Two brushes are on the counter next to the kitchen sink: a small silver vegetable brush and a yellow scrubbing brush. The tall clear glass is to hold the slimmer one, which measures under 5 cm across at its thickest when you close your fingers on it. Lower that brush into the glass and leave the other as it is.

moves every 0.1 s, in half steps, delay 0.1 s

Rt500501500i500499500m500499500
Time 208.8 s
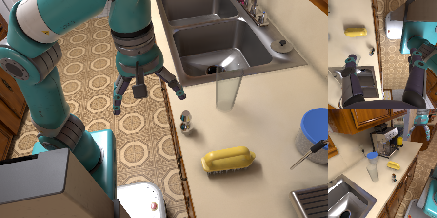C551 R484583317500600500401500486106t500437622i510562623m490562623e431562332

R503504508500494498500t500509500i500491500m500491500
R506512521498482498500t500512500i500488500m500488500
R512526539496466496500t500511499i500489499m500489499
R518542558497450492500t500508499i500490499m500490499
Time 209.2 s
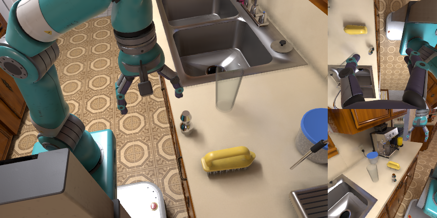C551 R485584320501600499403501477092t500446623i510552624m490552624e430562333

R523556571497438488500t500506500i500489500m500489500
R523566575495430485500t500506500i500488500m500488500
R523572575493426485500t500506500i500488500m500488500
R521576570493426485500t500507500i500495500m500495500
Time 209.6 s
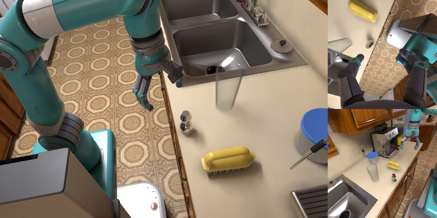C551 R490597335510599498424507435071t500454622i510539623m490539623e422560337

R521580566493426485500t500508500i500495500m500495500
R520584562493426485500t500509500
R520586558491426485500t500501500i500496500m500496500
R519588554491426485500t500509500i500489499m500489499
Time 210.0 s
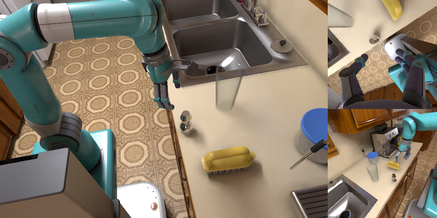C551 R494614349520598501469508405056t500463622i510533623m490533623e418560338

R519592546489428485500t500503500i500499500m500499500
R520594538490430483500t500510499i500495500m500495500
R517582530493450487500t500499499i500505500m500505500
R512562519497476494500t500498500i500504500m500504500
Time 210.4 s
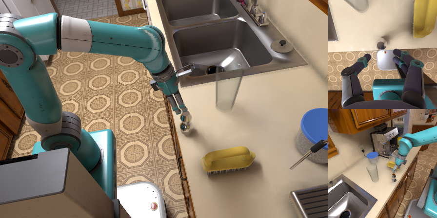C551 R499633358529596506519501402044t500470622i510528623m490528623e421560340

R507538509
hold
hold
hold
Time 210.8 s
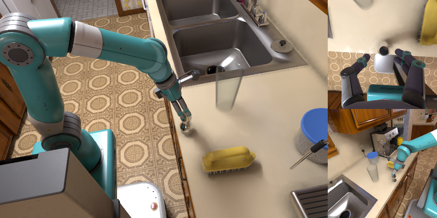C551 R500640360530595507524500403051t500467622i510532623m490532623e424560341

R500502500t500501500i500499500m500499500
R502516498t500502500i500498500m500498500
R504532498t500509498i500493499m500493499
R506542499t500502500i500498500m500498500
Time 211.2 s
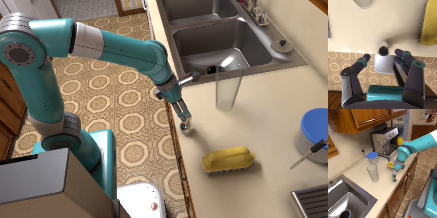C551 R500642360530595507524500403049t500468622i510531623m490531623e425561341

R506544499t500509499i500493500m500493500
R504534500t500502501i500497501m500497501
R502524500t500504500i500496500m500496500
R502512500t500504500i500495500m500495500
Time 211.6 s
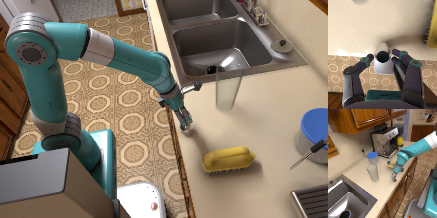C551 R501650360530595507524500403036t500475622i510525623m490525623e430562342

Rt500504500i500495500m500495500
Rt500499500i500500501m500495500
Rt500502500i500498500m500499500
Rt500510497i500492498m500494498
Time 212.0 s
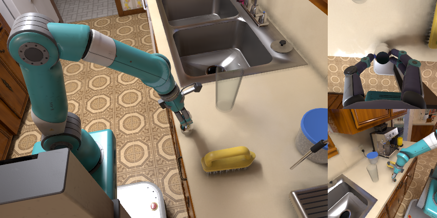C551 R502651360530595507524500403034t500475622i510524624m490522623e431562342

Rt500519494i500486496m500488496
R500498502t500521492i500483495m500485495
R500482502
R500460500t500517494i500485495m500487496
R502432500500498498500t500513496i500487496m500489497
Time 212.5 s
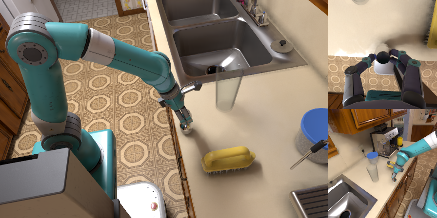C551 R502649360530595507524500403030t500478621i510523623m490521623e430562342

R506408503500496496500t500515495i500486496
R511396507502496496500t500517494i500485495m500487496
R515396512502496496500t500519493i500483495m500485496
R524400517500496496500t500520493
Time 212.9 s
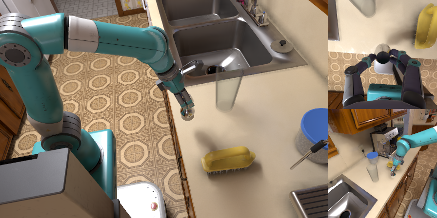C551 R503629361532594509527500404030t500478622i510523623m490521623e423560340

R534402523501494494500
R549414533503494494500m500485495
R562428542503496494500
R575450552503496494500
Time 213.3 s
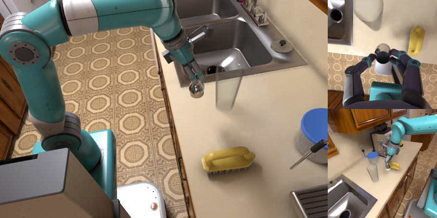C551 R511610367535593511530500405030t500478622i510523623m490521623e427561342

R583468557503496494500
R587484557503496494500
R583496555501496494500
R564502543501496494500
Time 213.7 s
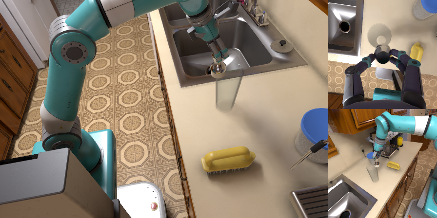C551 R529604378538592513533500406030t500478622i510523623m490521623e445568349

R543502530
R523500514502498496500
hold
R500498500
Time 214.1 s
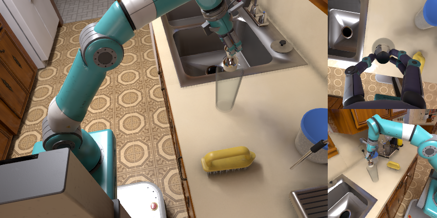C551 R537605384539591514535500406029t500478622i510523623m490521623e457576354

hold
hold
hold
R500510500500500502500
R502524500498500504500
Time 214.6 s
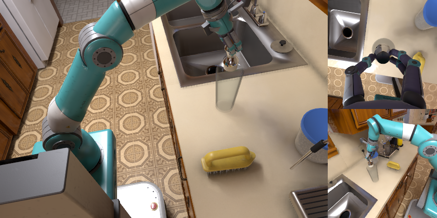C551 R537604384539591515535500406029t500478622i510523623m490521623e456576354

R506542501497500508500
R510556503497500512500
R512564505497500512500
R510564505495500512500
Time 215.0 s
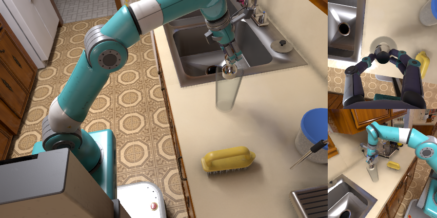C551 R538614384533593513535500406029t500478622i510523623m490521623e459578355

R508554505495500510500t500517494i500485495m500487496
R506542505497500508500t500514496i500487497m500490497
R504530502499500506500
R502518500500500504500t500511497i500490498m500492498
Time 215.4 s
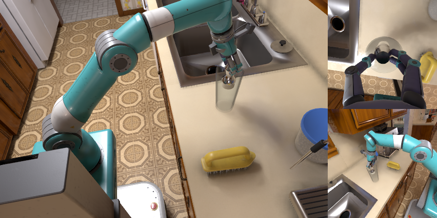C551 R539625385527596510535500406030t500478622i510523623m490521623e463583357

R502508500t500504499i500497499m500497499
Rt500500499i500501500m500501500
Rt500498500i500502500m500502500
Rt500498500i500503500m500503500
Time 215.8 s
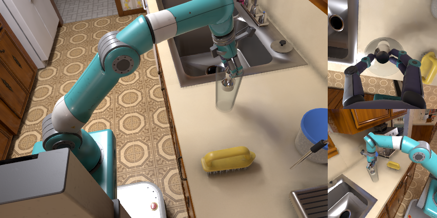C551 R540627385526596510535500406033t500476622i510524623m490522623e464584357

hold
Rt500498500i500501500m500503500
hold
hold
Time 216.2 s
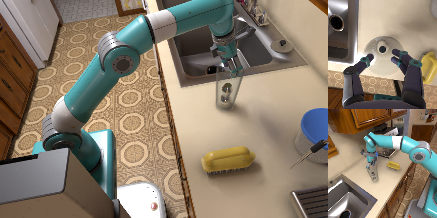C551 R540627385526596510535500406037t500474622i510526623m490525623e464584357

Rt500499500
hold
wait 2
R494480497
R486456495500500498500t500496500i500504500m500504500
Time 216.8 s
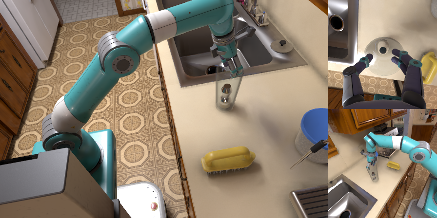C551 R540627385526596510535500406039t500473622i510526623m490526623e464584357

R473428489501500494500t500487500i500512500m500513500
R455412485503500492500t500480500i500520500m500521500
R438414480503500492500t500475500i500525500m500526500
R430430475503500492500t500476501i500525500m500525500
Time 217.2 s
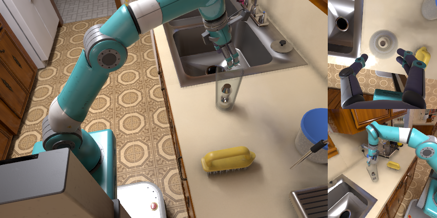C551 R533611383530595511535500406068t500458622i510540624m490541624e458578355

R440454478t500484500i500517499
R455474483500500498500i500510499m500509499
R477490492t500496499
R492496497500500500500
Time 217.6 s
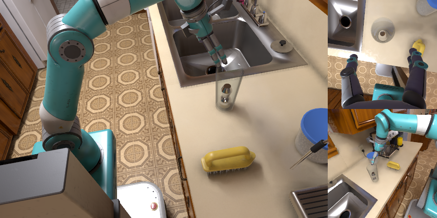C551 R521602378534593512535500406106t500439623i510562623m490562623e444567349

hold
hold
hold
hold
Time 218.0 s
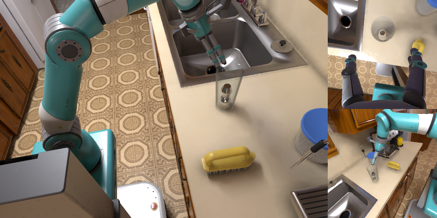C551 R521602378533593512535500406106t500436622i510563623m490562623e443567349

hold
hold
hold
hold
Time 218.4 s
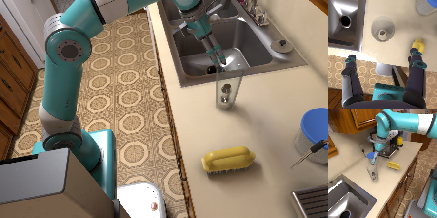C551 R521602378533593512535500406106t500436622i510563623m490562623e443567349

hold
hold
hold
hold
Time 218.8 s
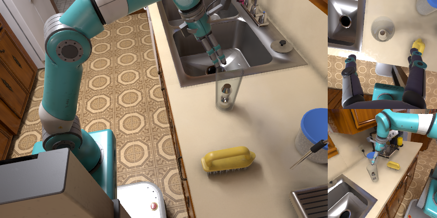C551 R521602378533593512535500406106t500436622i510563623m490562623e443567349

done
